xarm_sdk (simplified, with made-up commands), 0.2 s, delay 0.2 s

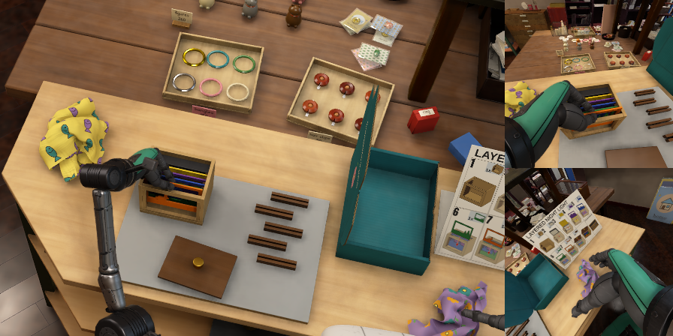R 418 -142 299, 42 63 -65, 62 -73 -31, 96, tips 15 -12 123, 21 106 124, 4 106 125, -13 107 122, -28 104 102. L 463 570 146, 19 -55 -81, -93 -35 2, 0, tips 16 -37 124, 17 -52 126, 7 -44 66, -10 -41 59, -21 -41 54. Base. Camera -384 110 1694, 52 17 -84, 43 -90 9
right.set_servo_cartesian([417.8, -142.2, 298.8, -154.7, -43.9, 22.2])
right.set_gripper_position(850)
right.move_thumb(14.9, -12.0, 123.1)
right.move_index(21.1, 105.6, 124.2)
right.move_middle(3.9, 106.3, 125.3)
right.move_ring(-12.6, 106.7, 121.6)
right.move_little(-28.1, 104.4, 102.2)
left.set_servo_cartesian([463.5, 570.3, 145.8, 178.6, -35.5, -68.4])
left.set_gripper_position(0)
left.move_thumb(16.2, -36.7, 124.4)
left.move_index(16.8, -52.1, 125.8)
left.move_middle(6.7, -44.4, 66.2)
left.move_ring(-9.7, -41.2, 59.5)
left.move_little(-21.4, -40.7, 53.7)
base.move(0.0, 0.0, 0.0)

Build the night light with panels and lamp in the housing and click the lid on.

right.set_servo_cartesian([418.1, -142.0, 298.7, -154.8, -43.9, 22.2])
left.set_servo_cartesian([463.6, 569.9, 143.9, 178.3, -35.3, -68.5])
left.set_gripper_position(115)
left.move_thumb(14.6, -25.3, 123.9)
left.move_index(15.1, -63.4, 125.4)
left.move_middle(6.7, -44.4, 71.3)
left.move_ring(-9.7, -40.2, 64.6)
left.move_little(-21.4, -39.7, 55.8)
base.move(0.1, 0.0, 0.0)
